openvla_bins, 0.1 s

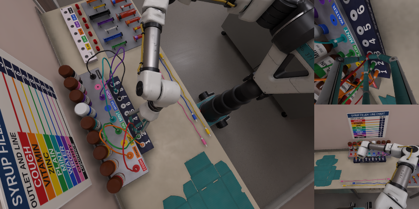R -107 111 699, -48 52 70, 84 50 20, 6, tips 0 -8 198, 12 6 198, -6 1 198. Base. Camera 784, 7 -26 -96

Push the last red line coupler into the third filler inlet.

128 128 128 128 128 128 0 128 119 131 136 133 132 118 134 132 128 128 128
